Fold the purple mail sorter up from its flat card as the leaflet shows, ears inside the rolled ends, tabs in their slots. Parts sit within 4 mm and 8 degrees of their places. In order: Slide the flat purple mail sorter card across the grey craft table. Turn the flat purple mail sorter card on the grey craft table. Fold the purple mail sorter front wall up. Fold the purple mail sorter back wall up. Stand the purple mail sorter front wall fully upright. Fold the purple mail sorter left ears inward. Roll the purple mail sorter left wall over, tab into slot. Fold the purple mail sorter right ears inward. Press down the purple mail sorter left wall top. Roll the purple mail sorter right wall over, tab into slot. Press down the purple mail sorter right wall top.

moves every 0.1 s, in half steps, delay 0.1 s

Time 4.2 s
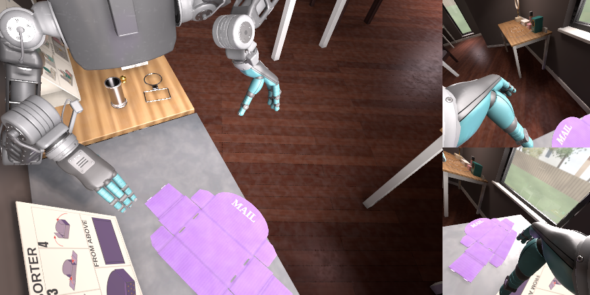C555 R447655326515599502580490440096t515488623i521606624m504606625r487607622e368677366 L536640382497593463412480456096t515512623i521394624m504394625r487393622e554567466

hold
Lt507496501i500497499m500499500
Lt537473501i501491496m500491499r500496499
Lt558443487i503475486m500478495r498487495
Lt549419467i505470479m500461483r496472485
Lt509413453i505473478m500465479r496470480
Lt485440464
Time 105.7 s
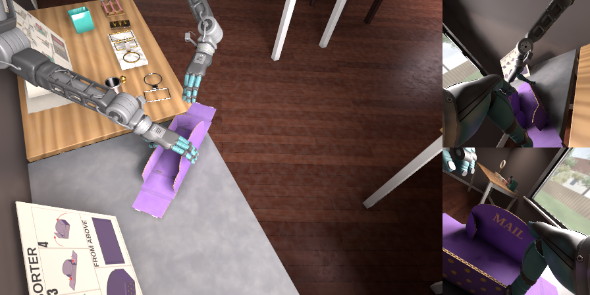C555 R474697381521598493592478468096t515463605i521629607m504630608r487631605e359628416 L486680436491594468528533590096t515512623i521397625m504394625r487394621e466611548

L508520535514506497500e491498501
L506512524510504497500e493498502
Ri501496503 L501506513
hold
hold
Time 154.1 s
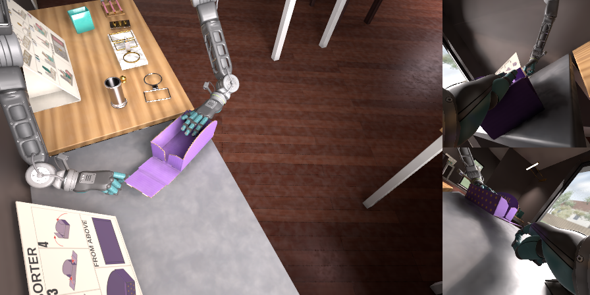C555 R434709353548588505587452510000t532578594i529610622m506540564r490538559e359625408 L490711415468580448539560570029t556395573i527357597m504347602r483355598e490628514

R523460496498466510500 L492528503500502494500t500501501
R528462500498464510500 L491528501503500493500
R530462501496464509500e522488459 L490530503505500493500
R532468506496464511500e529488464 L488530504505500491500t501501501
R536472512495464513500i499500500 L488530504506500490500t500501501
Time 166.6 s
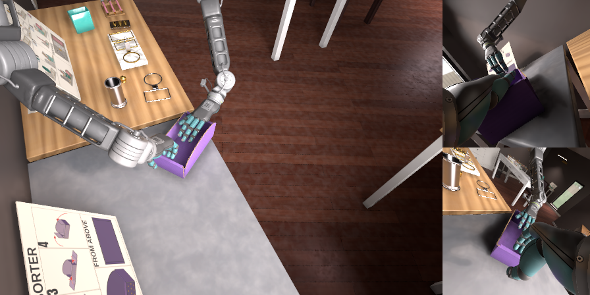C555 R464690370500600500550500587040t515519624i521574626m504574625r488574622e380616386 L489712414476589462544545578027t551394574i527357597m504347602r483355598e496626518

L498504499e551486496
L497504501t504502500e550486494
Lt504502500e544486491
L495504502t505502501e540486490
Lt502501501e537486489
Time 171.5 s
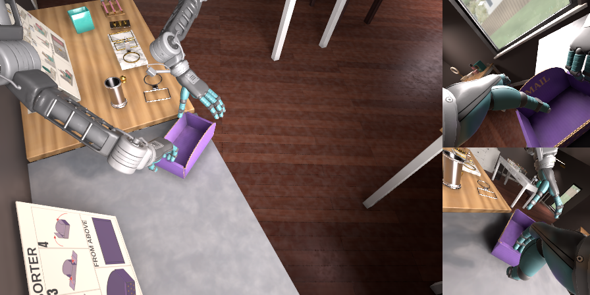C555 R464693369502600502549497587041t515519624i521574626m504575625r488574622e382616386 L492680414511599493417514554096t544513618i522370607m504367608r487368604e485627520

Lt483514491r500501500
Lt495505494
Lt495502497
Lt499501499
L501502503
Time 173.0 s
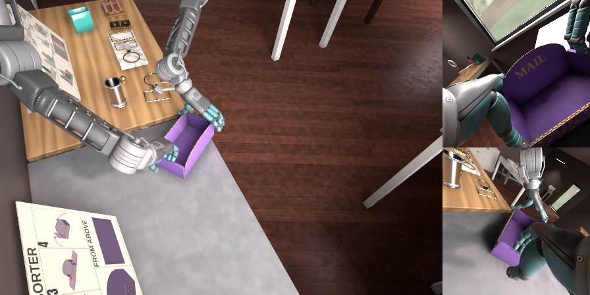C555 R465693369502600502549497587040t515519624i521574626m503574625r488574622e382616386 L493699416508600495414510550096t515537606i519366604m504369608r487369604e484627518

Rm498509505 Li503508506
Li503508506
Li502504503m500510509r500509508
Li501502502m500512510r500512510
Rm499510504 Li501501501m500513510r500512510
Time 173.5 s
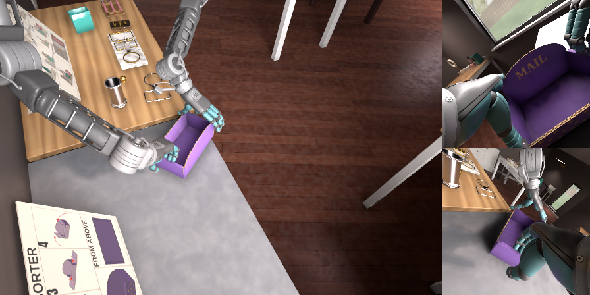C555 R465693369502600502550497587040t515519624i521574626m503574625r488574622e382616386 L493699416508600495414510550096t515537606i520369605m504377615r487376611e484628518

L494510504m500513509r500513508
Lm500512507r500513508
Lm500513505r500513505
Lt500497502i502504504m500501500r500496498
Lt500494504i502506504
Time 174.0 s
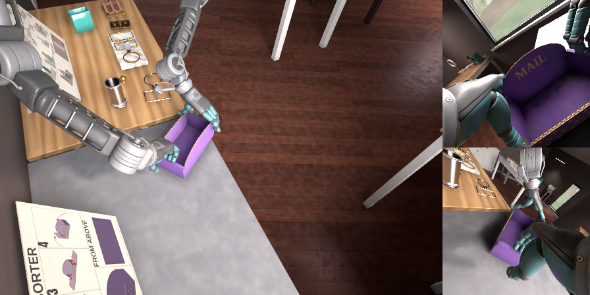C555 R465693368502600502550497587041t515519624i521574626m504575625r488574622e382616386 L493700416508600495414510551096t515537606i519368605m504391624r487394621e484628518

Li501505504
Li501504503
Li501502502m500501500
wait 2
L499510502
L502510501
Rm499508504 L504510500
L506510500
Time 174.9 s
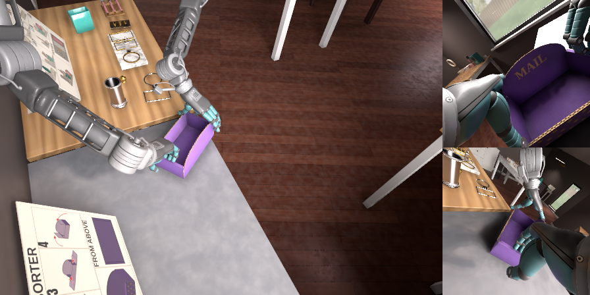C555 R465693368502600502550497587041t515519624i521574626m504575625r488574622e382616386 L493700416508600495414509551096t515535607i519369606m504389623r487385617e485628518

R492524503 L509508499
Rm499507504 L509508499t500496503i502504503m500501500
hold
hold
Li501501501
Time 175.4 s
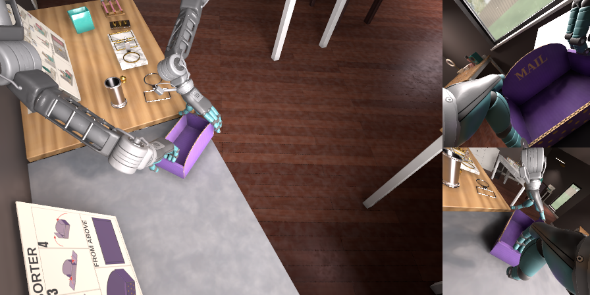C555 R465693368502600502550497587041t515519624i521574626m504575625r488574622e383616386 L494700416507600495414509551096t515536607i520372608m504390623r487385617e485628517

Lt501495504
L504508501
Rm499507505 L506508500
L509508499
L509508499
L509508499
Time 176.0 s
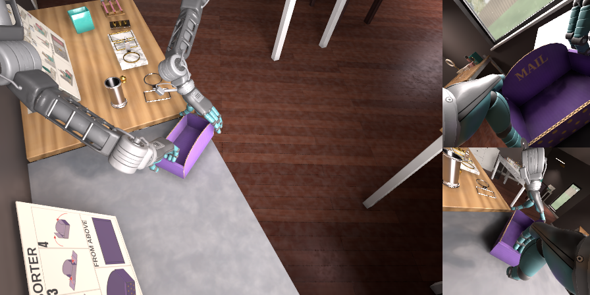C555 R465693369502600502550497587040t515519624i521574626m504575626r488574622e383616386 L495700415507600495414508551096t515535608i520372608m504390623r487385617e485628517

Rm500507504 Lt500496502
Rm500507503
hold
Lt501495504
Rt500495500i500506500m499513503r500506500 Lt501496503
Rt500485500i500515500m499525502r500514500 Lt500499501
Rm499525502r500514500 Lt500500499m500499499r500499499
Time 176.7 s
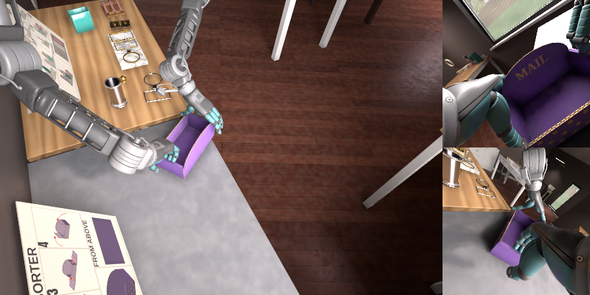C555 R465693368502600501550498587042t515518624i521576626m504575625r488576622e383616386 L495700415507600496414508551096t515536607i520372608m504390623r487385617e486628517

Rm499528501 Lm500496498r500496498
Rm499527500 Lm500495497r500496497
Rm500517499
Rm501492499
Rm501485500 L503506499t499499502
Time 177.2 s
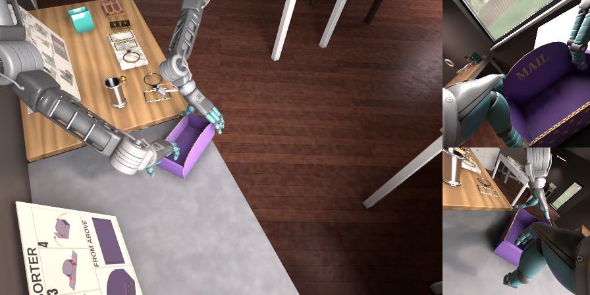C555 R464696369500600501550499587078t515504624i521589626m503605625r488589622e383617387 L496700415507600496414508551096t516537605i521372608m504386620r487381614e486628516

hold
Rm500494500
Lt499499501
Li499500500
hold
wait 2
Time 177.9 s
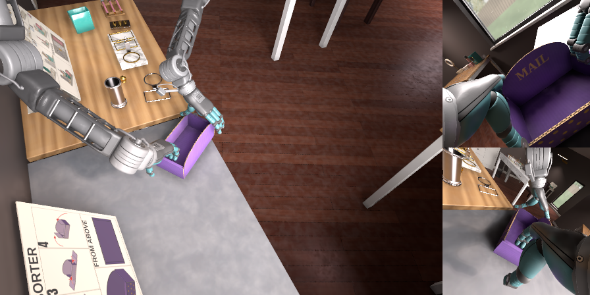C555 R464696369500600500550500587070t515504624i521589626m504590625r488589622e383616387 L496700415507600496414508551096t514537606i520372608m504385620r487380614e486628516

Li501500500
hold
hold
hold
Lt499499500
hold
hold
hold
hold
Lt499498502
hold
hold
hold
hold
hold
Li501501501
hold
hold
hold
hold
Lt500498501
hold
Lt500498502
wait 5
R500500500 Li500501500
hold
Lt500499501
hold
hold
hold
Li500499500
L504504501
L504494501
R500498500 L504482501t499500500
R500484500 L502474501
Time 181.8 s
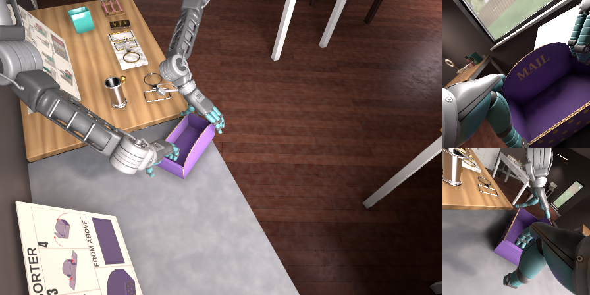C555 R464696369500600500550500587070t515504624i521589626m504590625r488589622e383616387 L496699415507600496414508551096t515536607i520372608m504385620r487380614e486628517

R500472500 L500470500t500501499m500490493r500492493
R500464500 L503458499i500499499m500489492r500492494
R499458497e486500499 L507442498i501499499m500489491r500492493e512496509
R494436489 L511430500i501499499m500492494r500495495e517496511
R491412479 L520424499500502500500r500497497
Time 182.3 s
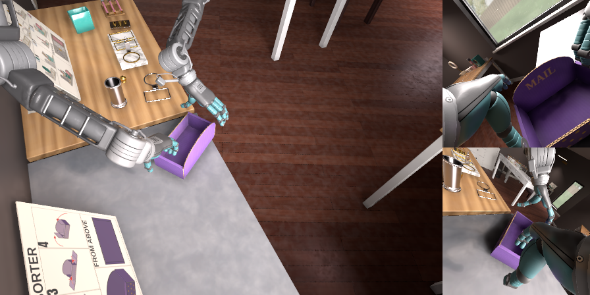C555 R463684368500600500550500586070t515504624i521589626m504589625r488589622e378616385 L498685415508600496415509551096t515537606i521371607m504372610r487371606e488627519

R487400473 L533422498500506500500i500499500
R488406476 L544424498500510500500
R494442487 L532450500
R497480497502498501500
hold
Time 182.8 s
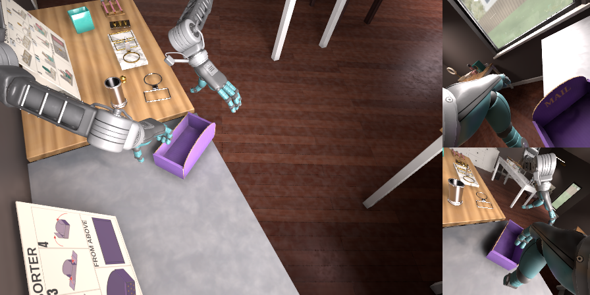C555 R461666363500600500550500586070t515504624i521589626m504589625r488589622e373612380 L505670414508600495417509555096t515537606i521370607m504370608r487369604e493625521

hold
hold
hold
R503500499
R505500498 L498502499
hold
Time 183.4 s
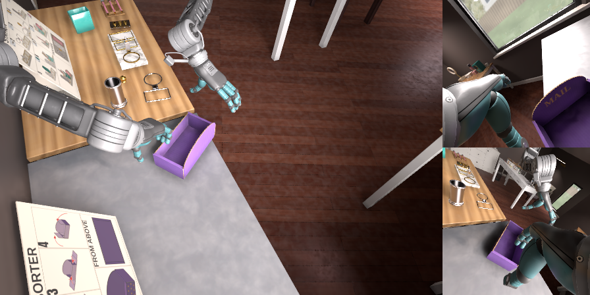C555 R461666363500600500550500587070t515504624i521589626m504589625r488589622e374612380 L505670414508600495417509555096t515537606i521370607m504370608r487369604e493625521

hold
hold
hold
hold
hold
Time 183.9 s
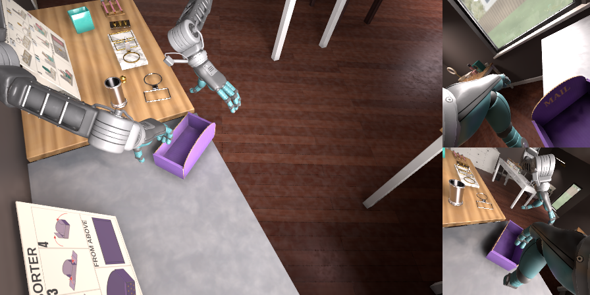C555 R462666363500600500550500587070t515504624i521589626m504589625r488589622e374612380 L504670414508600495417509555096t515537606i521370607m504370608r487369604e493626521

hold
hold
hold
hold
hold
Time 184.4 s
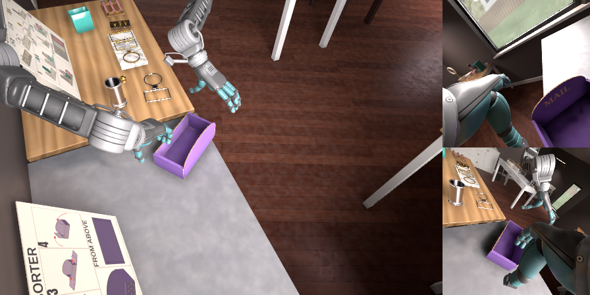C555 R462666363500600500550500587070t515504624i521589626m504589625r488589622e374612380 L504670414508600495417509555096t515537606i521370607m504370608r487369604e493626521

done
